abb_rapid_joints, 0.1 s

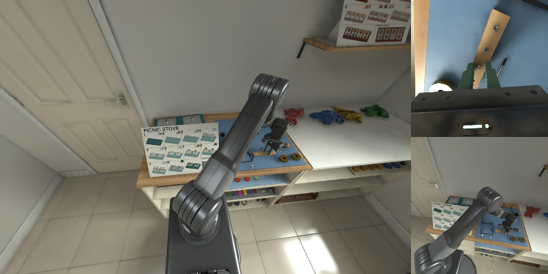R joints 46 63 68 0 49 19, 427 -482 36, 0 0 -100, 91 42 0, 20. Torso joints 536. Base. Head -6 46. Camera -88 -11 758, 69 -7 -72, -11 -99 0
MoveAbsJ [46.5,63.1,68.0,0.0,48.6,18.8], vmax, fine, tool0;
g_MoveTo 20.3;
Set_torso [535.8];
Set_base [0.0,0.0,0.0];
Set_head [-6.2,45.9];

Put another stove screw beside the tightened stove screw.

MoveAbsJ [46.5,63.1,67.8,0.0,48.9,18.7], vmax, fine, tool0;
g_MoveTo 0.3;
